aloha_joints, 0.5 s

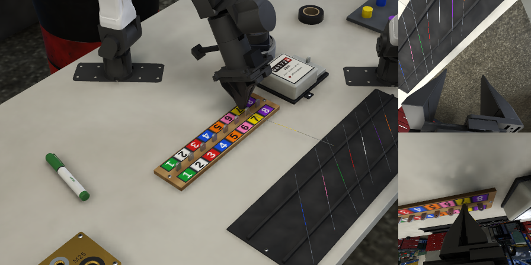R joints 65 -4 132 25 96 12, 197 -27 28, 29 36 -89, -79 62 0, 0. L joints 1 28 73 82 89 -1, 398 294 108, -6 -2 -100, 3 100 -2, 75. Camera 1153 -34 818, -74 -6 -67, -6 100 -2
[0.012, 0.494, 1.271, 1.440, 1.555, -0.016, 1.00, 1.138, -0.063, 2.298, 0.436, 1.679, 0.207, 0.00]

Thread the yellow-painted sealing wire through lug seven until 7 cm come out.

[0.012, 0.494, 1.271, 1.440, 1.555, -0.016, 1.00, 1.182, -0.206, 2.403, 0.476, 1.697, 0.244, 0.00]
